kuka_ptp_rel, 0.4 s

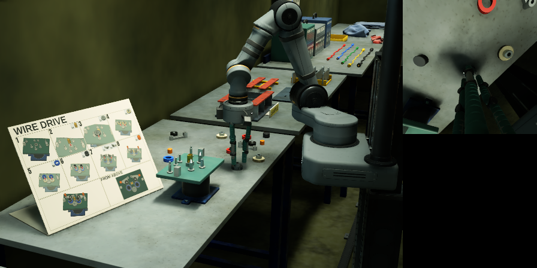R joints 56 -77 13 137 -9 36 33, 374 -47 37, -1 -1 -100, -36 -93 1, 31. Torso joints 717. Base. Camera 181 1736 699, 17 -94 -31, -98 -18 1

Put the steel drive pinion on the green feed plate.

PTP_REL {A1 2.15, A2 -2.49, A3 2.61, A4 -0.67, A5 0.60, A6 -2.21, A7 0.88}
GRIP(27.5)
